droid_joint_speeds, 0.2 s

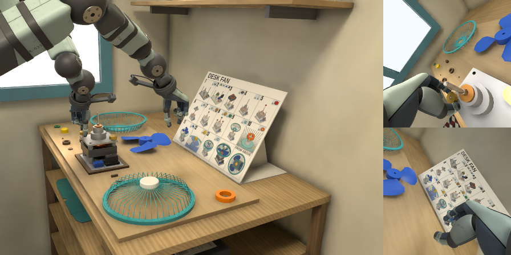R joints 127 14 37 86 28 -7 -29, 621 -96 164, 0 0 -100, 96 29 0, 17, tips 12 19 104, 13 60 106, 5 37 62, -9 34 55. L joints 131 -14 44 109 66 -33 95, 405 108 103, 0 -1 -100, -9 -100 1, 13, tips 13 -21 105, 12 -58 106, 6 -36 59, -8 -34 53. Torso joints 702. Base. Camera 123 -1003 469, 50 81 -30, 86 -51 4

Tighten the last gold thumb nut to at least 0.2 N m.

[0.01, 0.01, 0.00, 0.03, 0.00, 0.01, 0.00, 0.79, 0.000, 0.000, 0.000, 0.000, 0.000, 0.000, 0.000, 0.000, 0.000, 0.000, 0.000, 0.000, -0.03, -0.04, -0.02, -0.10, 0.04, -0.15, 0.07, 1.00, -0.001, -0.015, 0.000, 0.000, 0.024, 0.000, 0.000, 0.000, 0.000, 0.000, 0.000, 0.000, 0.000, 0.000, 0.000, 0.00]
